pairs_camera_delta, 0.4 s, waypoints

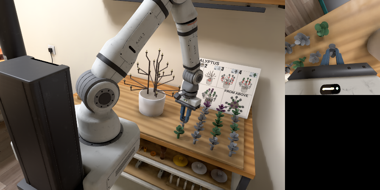R 208 111 937, -6 88 47, -70 -37 61, 19. Base. Camera 1466, 5 -88 -48

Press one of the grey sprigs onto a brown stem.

position x=-14 y=-140 z=-73 rotation rx=+0.1 ry=+2.0 rz=+1.0 grip=-19 | base forward=+0 left=+0 turn_left=+0.0
